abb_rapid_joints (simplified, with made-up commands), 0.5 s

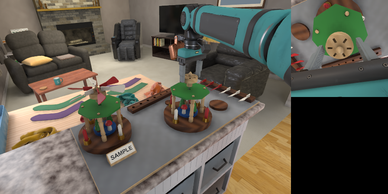R joints 35 -4 91 0 93 -21, 517 -321 1084, 0 -1 -100, 25 97 -1, 76. Camera 177 256 1350, 64 -60 -48, -70 -71 -5
MoveAbsJ [35.1,-3.6,90.5,-0.2,92.6,-20.5], v10, fine, tool0;
g_MoveTo 76.4;

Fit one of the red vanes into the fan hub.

MoveAbsJ [39.9,1.2,79.9,0.3,98.6,-11.5], v150, fine, tool0;
g_MoveTo 60.2;
